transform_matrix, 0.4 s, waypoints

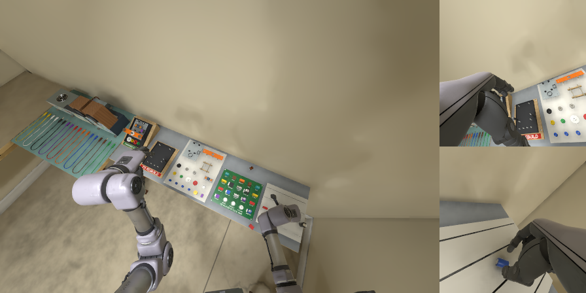R 220 -368 52, -1 -2 -100, 3 -100 2, 14, tips 15 26 125, 22 67 126, 5 44 74, -11 40 66, -27 38 59. L 428 265 373, 7 6 -100, -99 15 -6, 96, tips 15 12 123, 26 -105 124, 5 -106 125, -16 -106 122, -40 -102 103. Base. Head -6 64. Camera 221 -6 930, 43 -4 -90, -10 -100 0
right matrix: 0.999 0.030 -0.013 0.220 0.030 -0.999 -0.021 -0.368 -0.013 0.021 -1.000 0.052; gripper: 0.014; thumb: 0.015 0.026 0.125; index: 0.022 0.067 0.126; middle: 0.005 0.044 0.074; ring: -0.011 0.040 0.066; little: -0.027 0.038 0.059
left matrix: -0.149 -0.987 0.066 0.428 -0.986 0.153 0.062 0.265 -0.072 -0.056 -0.996 0.373; gripper: 0.096; thumb: 0.015 0.012 0.123; index: 0.026 -0.105 0.124; middle: 0.005 -0.106 0.125; ring: -0.016 -0.106 0.122; little: -0.040 -0.102 0.103
base: 0.000 0.000 0.000
head: -0.099 1.122

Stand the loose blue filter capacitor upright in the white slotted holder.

right matrix: 0.879 0.072 -0.471 0.226 0.001 -0.989 -0.150 -0.366 -0.476 0.131 -0.870 0.053; gripper: 0.015; index: 0.022 0.068 0.126; middle: 0.005 0.043 0.074; ring: -0.012 0.041 0.065
left matrix: -0.149 -0.987 0.065 0.428 -0.986 0.153 0.062 0.265 -0.071 -0.055 -0.996 0.373
